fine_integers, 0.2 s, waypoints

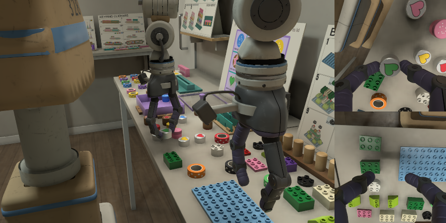R 312 -332 117, 0 0 -100, 0 100 0, 43, tips 0 -30 146, 0 29 146. L 281 40 63, 0 0 -100, 86 51 0, 25, tips 0 21 146, 0 -21 146. Base. Camera 111 -656 363, 23 91 -33, 96 -26 -5
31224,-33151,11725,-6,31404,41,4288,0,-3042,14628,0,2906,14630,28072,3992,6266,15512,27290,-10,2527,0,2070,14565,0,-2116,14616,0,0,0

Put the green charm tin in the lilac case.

31220,-33156,11727,2,31432,-30,4261,0,-2966,14553,0,2942,14637,28328,6511,8653,15758,27177,4,1091,0,1053,14209,0,-501,14074,9,27,-9
